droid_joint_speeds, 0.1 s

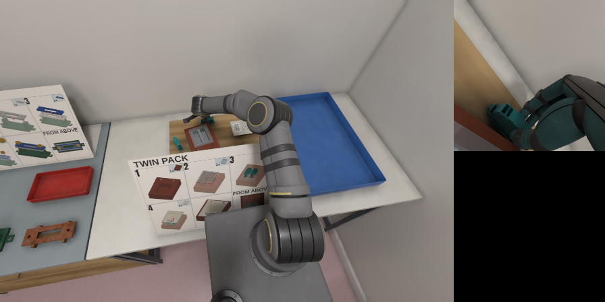R joints 7 66 40 73 88 -42 -110, 638 131 39, 0 -18 -98, 100 0 0, 13, tips 13 25 105, 18 51 106, 4 52 105. Torso joints 593. Base. Head -10 57. Camera 9 147 732, 53 -9 -84, -17 -99 0

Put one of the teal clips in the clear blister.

[0.06, -0.16, 0.10, 0.07, 0.14, -0.08, -0.14, 1.00, 0.000, 0.000, 0.000, 0.000, 0.000, 0.000, 0.000, -0.011, -0.002, 0.000, 0.000, 0.000, 0.00, 0.00, 0.00]
